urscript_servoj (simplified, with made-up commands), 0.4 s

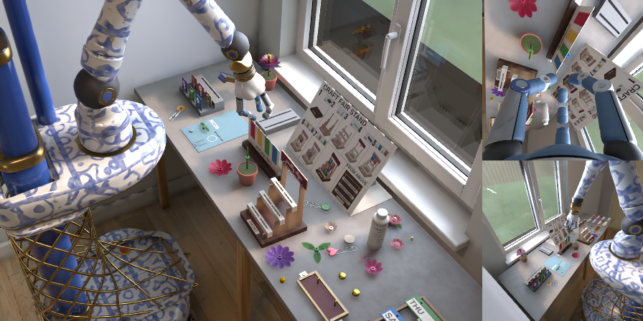R joints -10 22 -25 126 31 20 -39, 485 -86 238, 29 -4 -96, 96 -2 29, 22, tips 0 -19 147, 16 10 147, -16 9 146. Torso joints 502. Base. Camera -213 -1244 1320, 35 64 -69, 88 -48 0
servoj([-0.1735, 0.3837, -0.4333, 2.1973, 0.5428, 0.3411, -0.6730])
rq_move(216)
set_thumb([0.000, -0.019, 0.147])
set_index([0.016, 0.010, 0.147])
set_middle([-0.016, 0.009, 0.146])
set_torso([0.502])
set_base([0.000, 0.000, 0.0000])

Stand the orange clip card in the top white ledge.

servoj([-0.3868, 0.3615, -0.4171, 2.2374, 0.6126, 0.3029, -0.5282])
set_thumb([0.000, -0.020, 0.146])
set_index([0.016, 0.010, 0.146])
set_base([0.000, 0.000, 0.0004])
